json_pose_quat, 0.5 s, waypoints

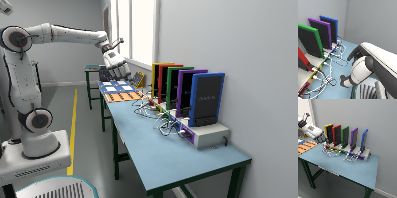R 541 -4 256, 42 -4 -91, -11 -99 0, 47, tips 21 20 173, 21 115 177, 9 62 105, -14 57 94, -31 55 85. Base. Camera 174 -911 452, 47 83 -30, 88 -48 2
{"arm": {"position": [0.541, -0.004, 0.256], "rotation": [0.010, 0.975, -0.054, 0.215], "gripper": 0.047, "thumb": [0.021, 0.020, 0.173], "index": [0.021, 0.115, 0.177], "middle": [0.009, 0.062, 0.105], "ring": [-0.014, 0.057, 0.094], "little": [-0.031, 0.055, 0.085]}, "base": [0.000, 0.000, 0.000]}

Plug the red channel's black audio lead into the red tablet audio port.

{"arm": {"position": [0.536, -0.004, 0.258], "rotation": [0.011, 0.976, -0.056, 0.211], "gripper": 0.068, "thumb": [0.021, 0.006, 0.177], "index": [0.021, 0.127, 0.178], "middle": [0.009, 0.061, 0.105], "little": [-0.030, 0.055, 0.085]}}
